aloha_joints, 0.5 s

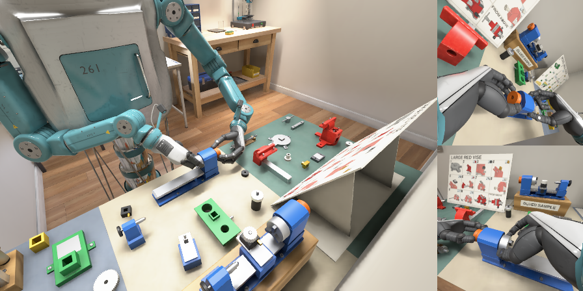R joints 9 3 -53 107 -10 -57 72, 353 122 75, 1 64 -77, 100 -2 0, 20, tips 20 23 124, 19 70 125, 6 45 63. L joints -11 43 -15 91 132 -43 1, 353 208 70, -2 -100 0, -90 2 44, 29, tips 16 -25 124, 24 -70 125, 6 -69 125. Torso joints 365. Base. Camera 790 -99 503, -65 46 -61, 60 80 -3
[-0.190, 0.746, -0.255, 1.585, 2.310, -0.751, 0.024, 0.30, 0.016, -0.025, 0.124, 0.024, -0.070, 0.125, 0.006, -0.069, 0.125, 0.149, 0.053, -0.933, 1.867, -0.167, -0.993, 1.254, 0.21, 0.020, 0.023, 0.124, 0.019, 0.070, 0.125, 0.006, 0.045, 0.063, 0.365, 0.000, 0.000, 0.000]

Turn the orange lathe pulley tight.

[0.332, 1.069, -0.846, 1.629, 2.093, -0.907, 1.363, 0.37, 0.015, -0.021, 0.124, 0.024, -0.073, 0.125, 0.006, -0.072, 0.125, 0.148, 0.044, -0.934, 1.862, -0.175, -0.992, 1.260, 0.05, 0.027, 0.055, 0.113, 0.019, 0.041, 0.114, 0.006, 0.045, 0.063, 0.365, 0.000, 0.000, 0.000]
